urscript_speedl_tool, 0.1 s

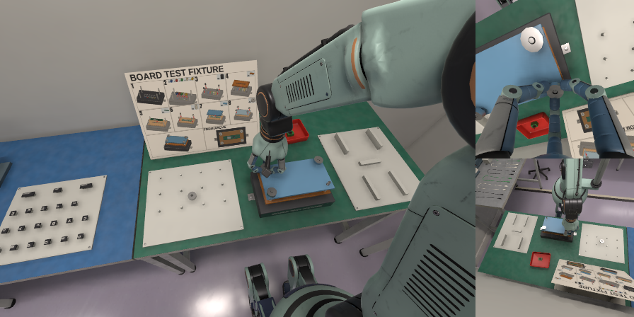R 83 527 325, 0 100 -1, -76 0 65, 20, tips 0 -18 145, 17 8 146, -16 9 145. Base. Head -10 56. Camera 643, 0 83 56, 100 0 0

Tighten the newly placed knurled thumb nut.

speedl(in_tool([-0.001, -0.005, 0.001, 0.04, -0.05, 2.26]), a=5)
rq_move(245)
set_thumb([0.000, 0.000, 0.000])
set_index([0.000, 0.000, 0.000])
set_middle([0.000, 0.000, 0.000])
set_base([0.000, 0.000, 0.00])
set_head([0.00, 0.00])
